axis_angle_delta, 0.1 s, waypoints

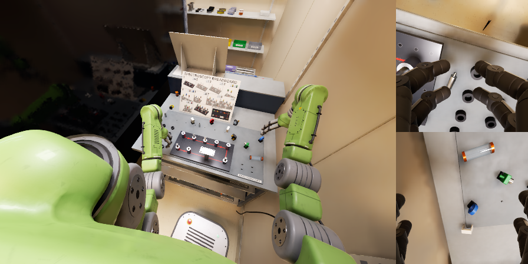R 641 -198 201, 1 0 -100, 0 100 0, 126, tips 18 -74 147, 18 74 147, -18 74 147, -18 -74 147. L 419 390 83, 0 -1 -100, -33 94 -1, 27, tips 18 22 147, 18 -22 147, -18 -22 147, -18 22 146. Base. Camera 104 31 763, 56 23 -80, 39 -92 0

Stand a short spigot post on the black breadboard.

right position: 0.0 -0.1 0.0; rotation: -0.50 0.87 0.01 0.4; thumb: 0.0 0.0 0.0; index: 0.0 0.0 0.0; middle: 0.0 0.0 0.0; ring: 0.0 0.0 0.0
left position: 0.0 0.2 -0.5; rotation: 0.89 -0.27 0.37 0.5; gripper: 2.6; thumb: 0.0 0.0 0.0; index: 0.0 0.0 0.0; middle: 0.0 0.1 0.0; ring: 0.0 0.0 0.0
